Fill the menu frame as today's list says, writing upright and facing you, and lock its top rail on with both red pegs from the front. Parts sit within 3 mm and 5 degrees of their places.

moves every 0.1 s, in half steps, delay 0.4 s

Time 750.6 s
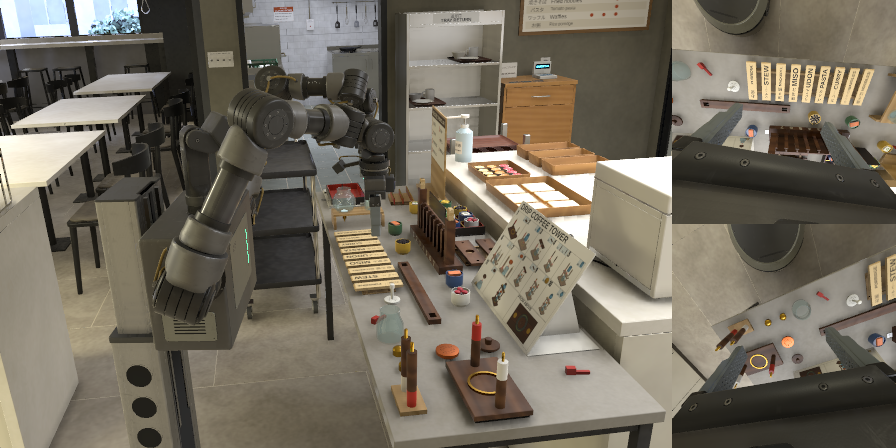C520 R521632593500600500504500600110e463556547 L519630710500600500504500600110e455563705

hold
R500498500 L500498500
R500492500e500492500 L500492500e500492500
R500484500e500484500 L500484498e500484500
R500476498e500474500 L500474498e500474502
R498468498e500466500 L498468500e500468502
R498460498e500460500 L498460500e500460500
R500454500e500458500 L500454500e500456496
R500446500e498456502 L500446500e500452492
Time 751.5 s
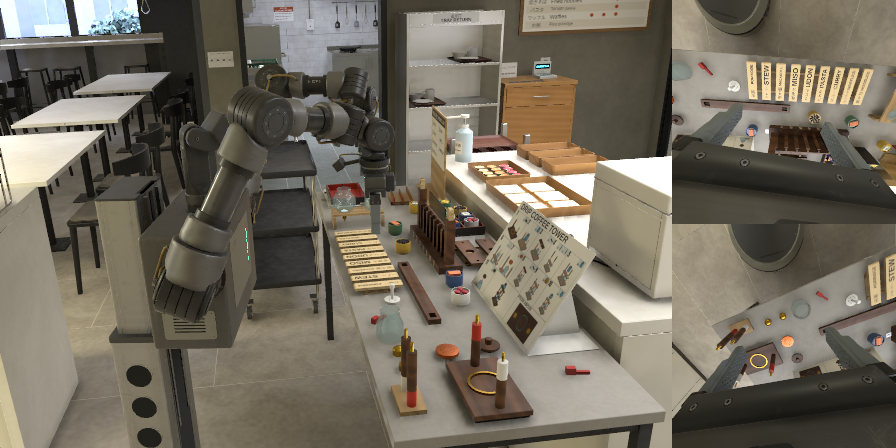C520 R521630593500600500504500600110e463555547 L519628710500600500504500600110e455561705

R500448500e498456502 L500448500e500452494
R500452500e498454500 L500450498e500454496
R500456500e500456500 L500456500e500456500
R500456500e500456500 L500458500e500458502
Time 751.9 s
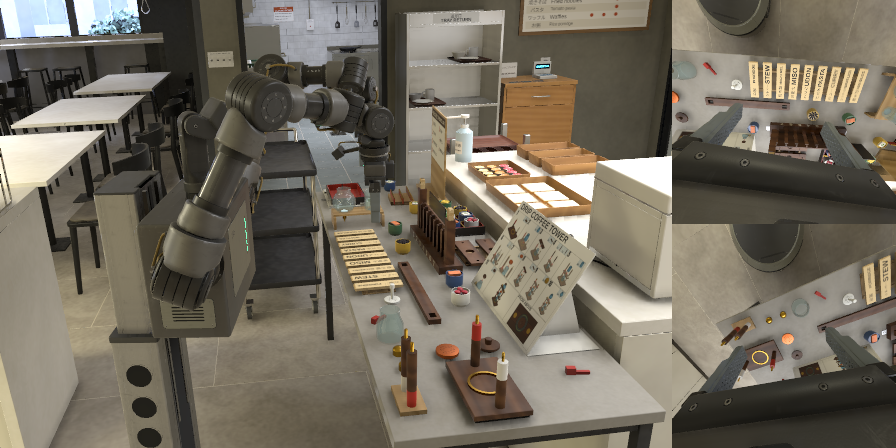C520 R521622593500600500504500600110e463547547 L519620710500600500504500600110e455554705

R500456500e500456500 L500458500e500458502
R500454500e500456500 L500454500e500456500
R500458498e500456500 L500456500e500456500
R500458498e500456500 L500456498e500456500
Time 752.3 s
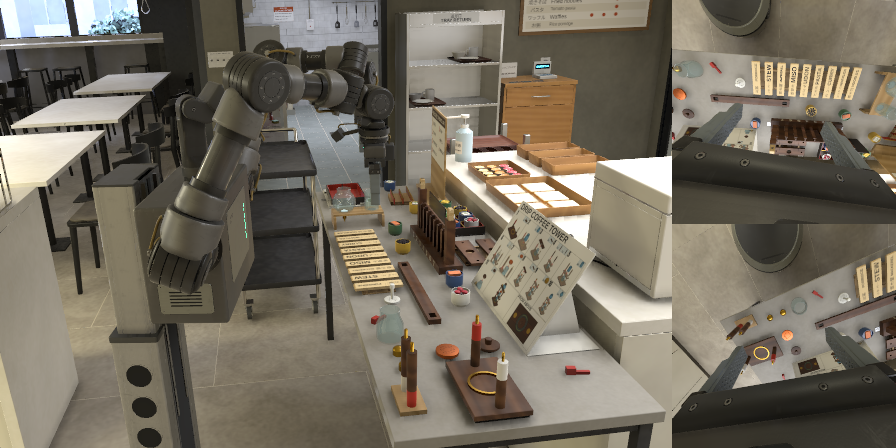C520 R521612593500600500504500600110e463538547 L519610710500600500504500600110e455544704

R500458500e500456500 L500458498e500456502
R500454500e500456500 L500456500e500456500
R498456500e500456500 L498456500e500456500
R498458500e500456498 L498456500e500456502
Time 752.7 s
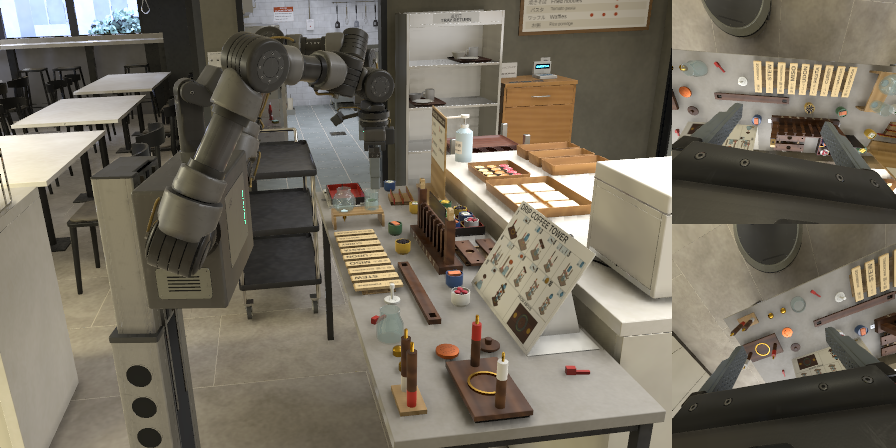C520 R521603593500600500504500600110e463529547 L519601710500600500504500600110e455535704

R500456500e500456500 L500454500e500456500
R500456498e500456500 L500456500e500456500
R500454500e500456500 L500456500e500456498
R500456500e500456500 L500458500e500456500
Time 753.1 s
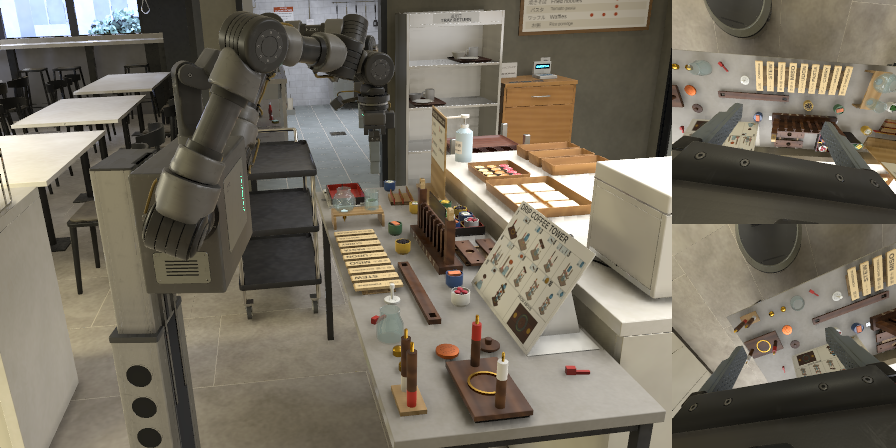C520 R521594593500600500504500600110e462520547 L519592710500600500504500600110e455526704

R500456500e500456500 L500454500e500456500
R500458498e500456500 L500456498e500456502
R500458500e500456500 L500456498e500458502
R500456500e500456500 L500456500e500456500
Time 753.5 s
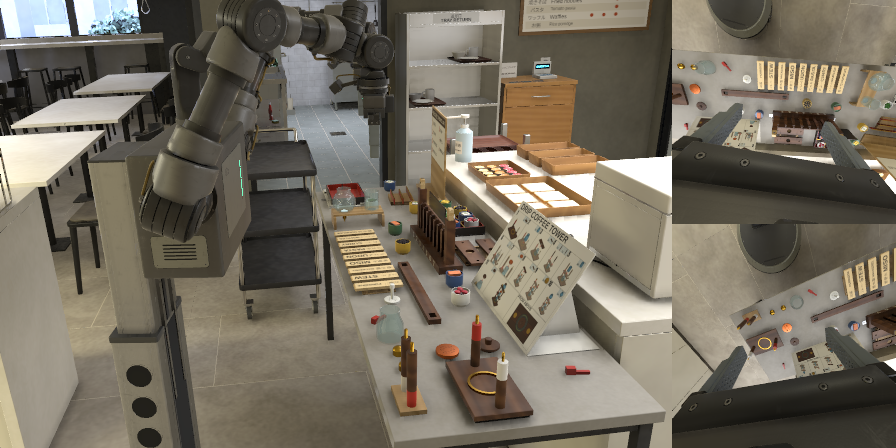C520 R521585593500600500504500600110e462511547 L519583710500600500504500600110e455517704

R500456500e500456500 L500456500e500456500
R498454500e500456498 L498456500e500456500
R498456500e500456498 L498458500e500458502
R500454500e500456500 L500454500e500454498
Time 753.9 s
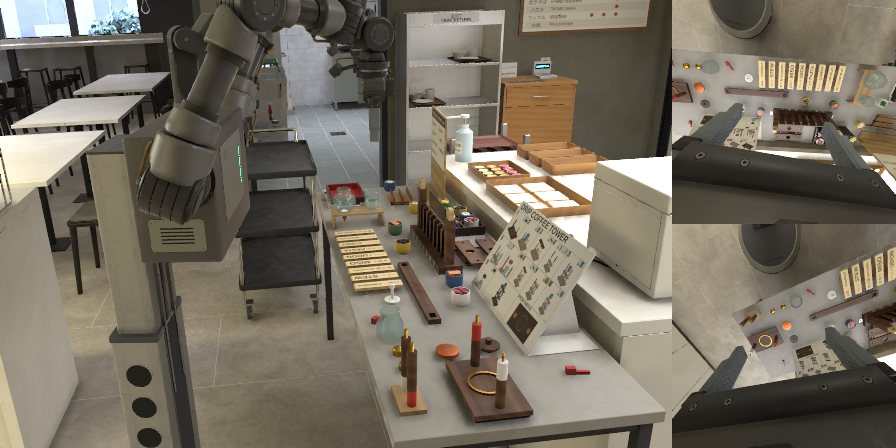C520 R521576593500600500504500600110e462502547 L519574710500600500504500600110e455508704

R500458498e500456500 L500456498e500456500
R500456498e500456500 L500454498e500456500
R500456498e500456500 L500456500e500458502
R500458500e502458500 L500460500e500458502
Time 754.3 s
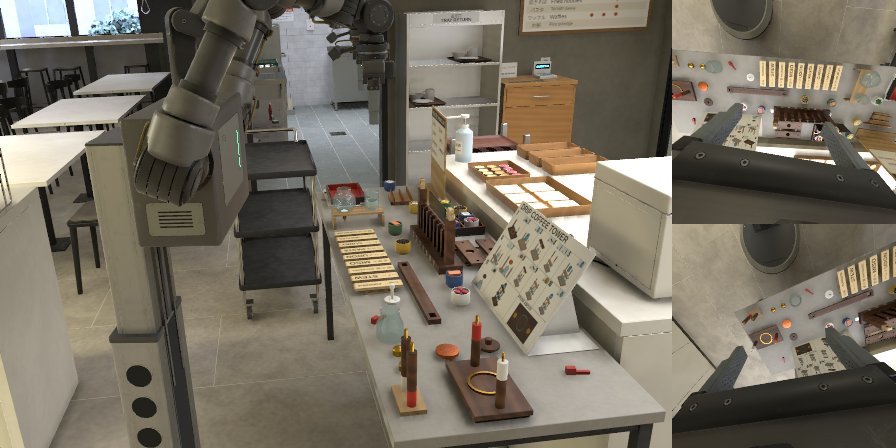C520 R520566593500600500504500600110e462493547 L519565710500600500504500600110e455499704

R500464500e504458500 L500464500e500460506
R500472500e504462498 L500472500e499466510
R500480500e502474498 L500480500e500476506
R498490500e500486500 L500488498e498486502
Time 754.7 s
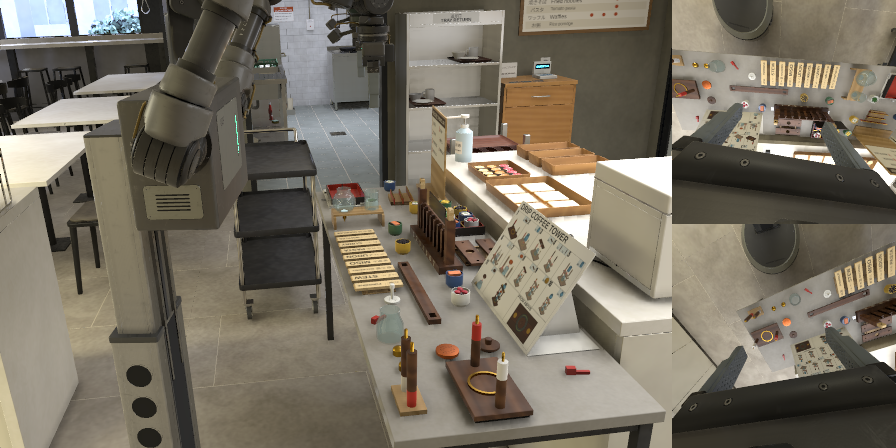C520 R521558593500600500504500600110e463484547 L519556710500600500504500600110e455490704

hold
R500498498
hold
hold
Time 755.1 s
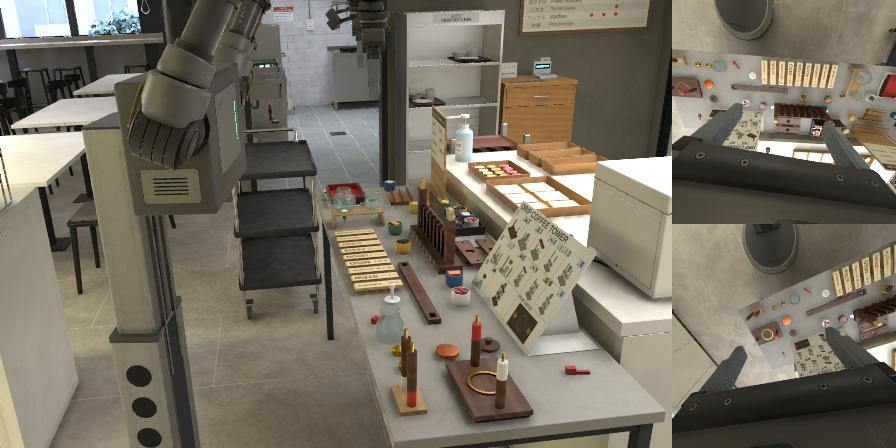C520 R521551593500600500504500600110e463476547 L519550710500600500504500600110e455483705

R500498500
hold
L498500502
L494498506
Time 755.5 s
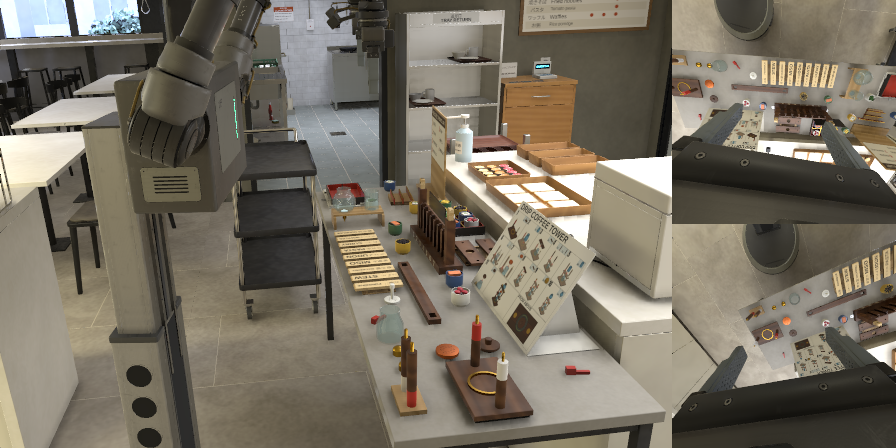C520 R521551593500600500504500600110e463476547 L519549710500600500504500600110e455482705

L490498509498502498500
L483496515496502496500
L477496523496504496500
L471496529494504496500
L466498530492506494500e457506524
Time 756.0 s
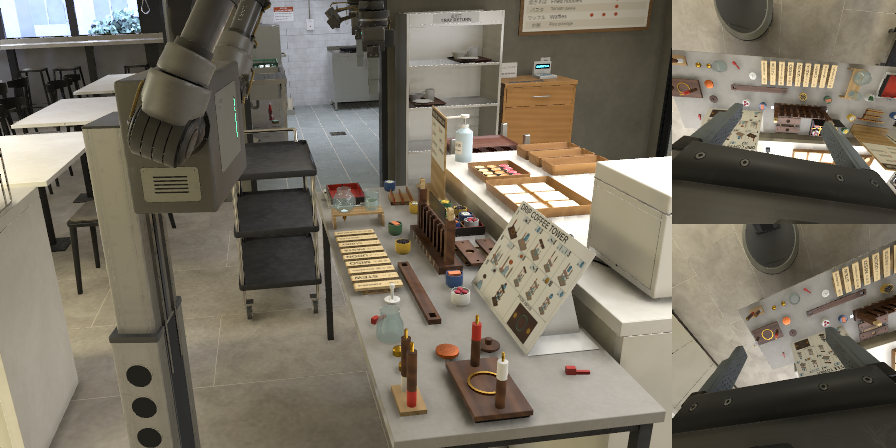C520 R521551593500600500504500600110e463476547 L519549710500600500504500600110e455482705

L462502534492506494500e448510529
L458506534490508492500e444514533
L454510534488510491500
L450516534489514489500
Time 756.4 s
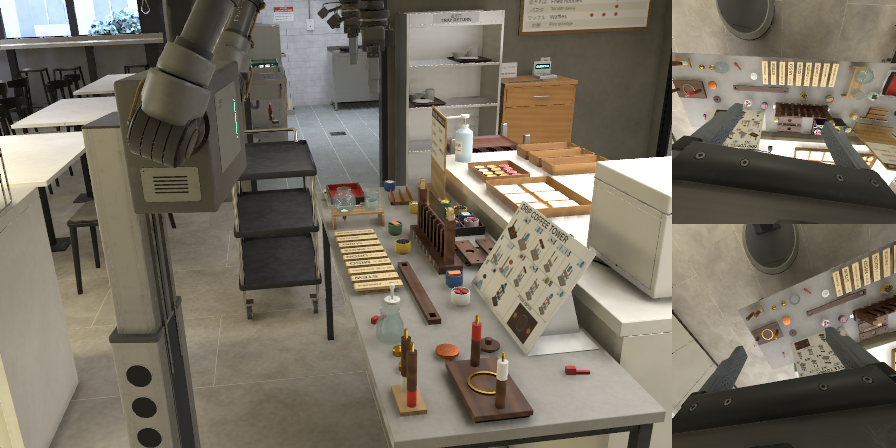C520 R521551593500600500504500600110e463476547 L514548715503600496507504600110e449483710

L450522532487516489500
L451530528485518487500e432542547
L453538522483520487500e434548547
L457544512483524485500e438558547
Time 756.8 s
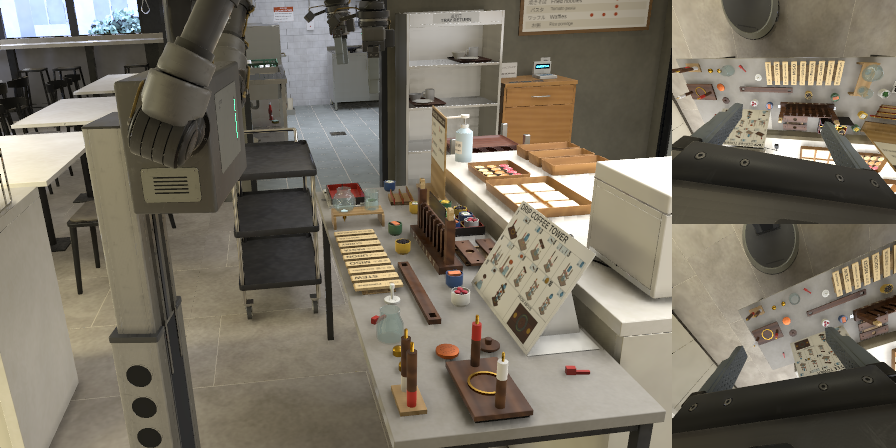C520 R521551593500600500504500600110e463476547 L505550722509599488514510598110e437486717

L464550502481526483500e444568547
L468554490481530481500e450576548
L475556481481534479500
L486558469481538477500
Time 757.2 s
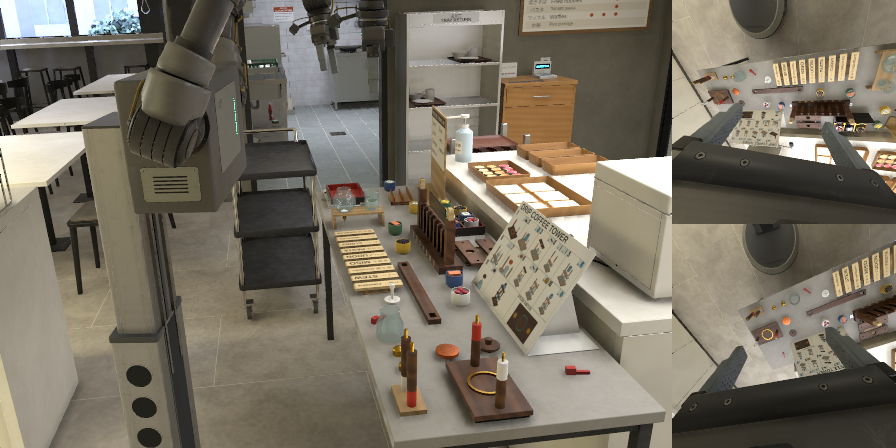C520 R520551593500600500504500600110e463476547 L494558728517595474531520593110e421499729

L494558458481542475500e482590541
L501554446481544475500e494594540
L507548436481546471500e504592534
L514542427484550469500e516590531
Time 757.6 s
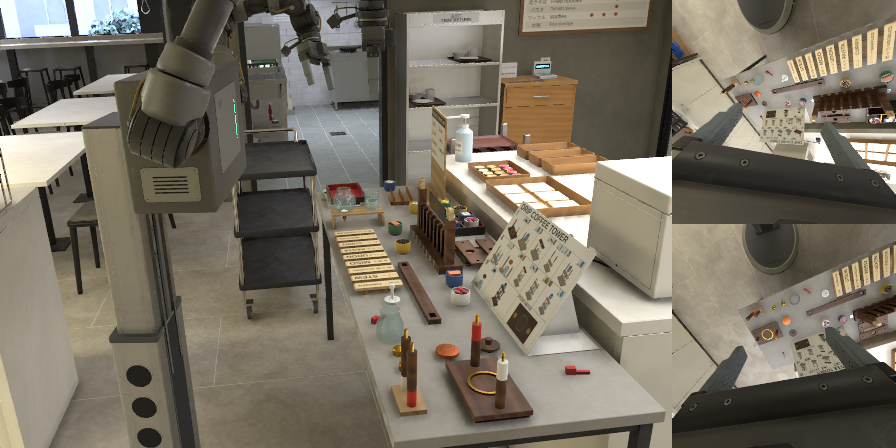C520 R521551593500600500504500600110e463476547 L489568725522588459552525582110e413511737

L516534419486552467500e529584525
L519526411488554465500e541580522
L519518407488556463500e553570515
L517510405490556463500e559562513
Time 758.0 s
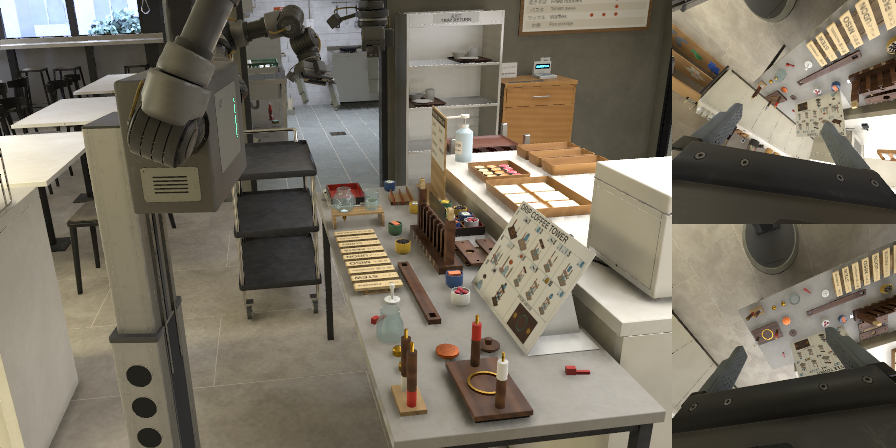C520 R521551593500600500504500600110e463476547 L490580712521576438582520553110e411534746

L513502405494556464500e568550507
L509496406496556462500e568536505
L505492410496556462500e570524500
L500490416498554462500
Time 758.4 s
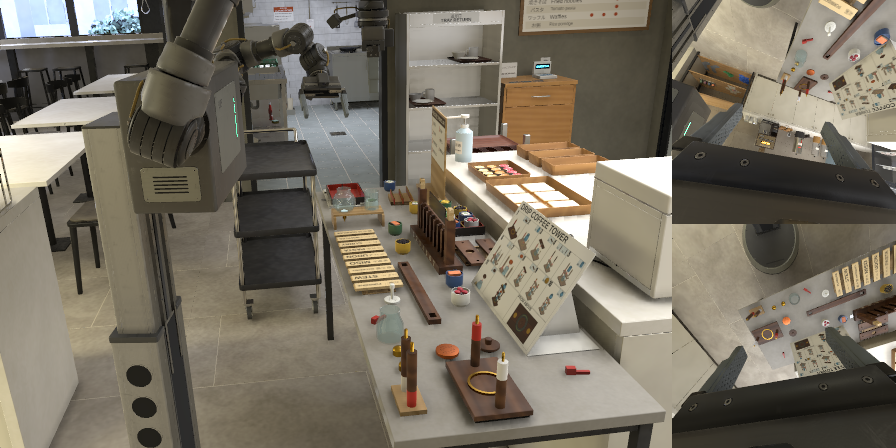C520 R521551593500600500504500600110e463476547 L494584696514567427598502520110e418546749

L496488422500552464500
L492486427502552464500e569496489
L487486435504550466500e563482487
L485486443506546468500e555472489
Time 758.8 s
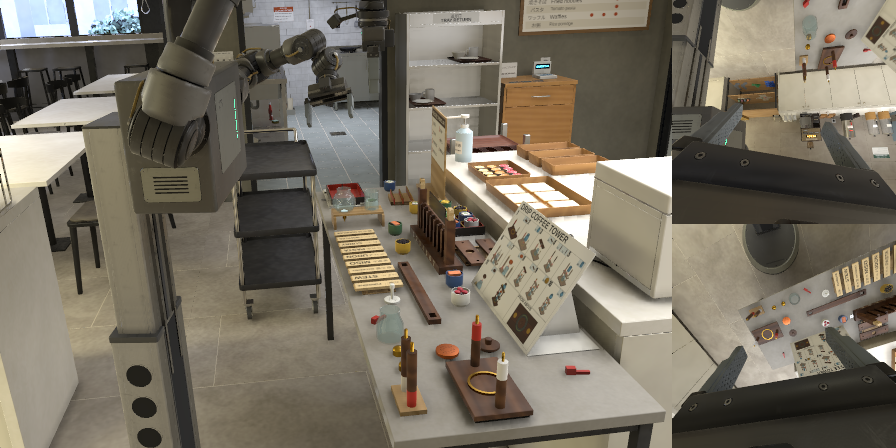C520 R521551593500600500504500600110e463476547 L495584677500563422595476481110e432554750

L483490449506544470500e551470485
L482490457505542472500e547470486
L482492465507538476500e541464484
L483494473507534478500e533464486
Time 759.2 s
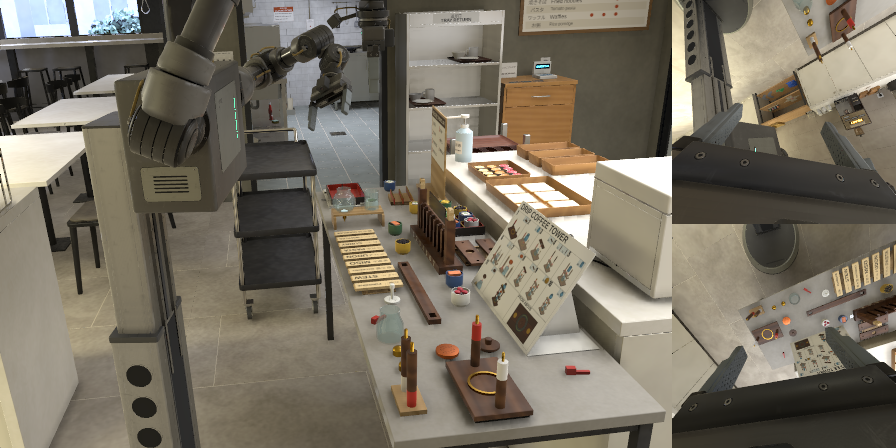C520 R521551593500600500504500600110e463475547 L493581663488566425574455449110e446554748

L485494477507530480500e529466485
L485496481507526482500e523468485
L487498485507522484500e517470489
L489498489505520488500e512474491
